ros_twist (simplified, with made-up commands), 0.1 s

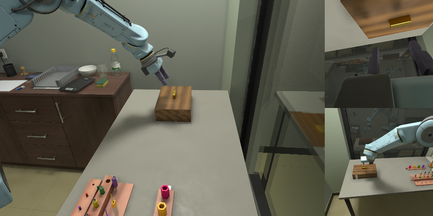R 757 -47 153, 33 -38 -86, 76 65 0, 55. Camera 241 -637 486, 56 66 -50, 74 -67 -6

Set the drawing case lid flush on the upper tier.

finished: true
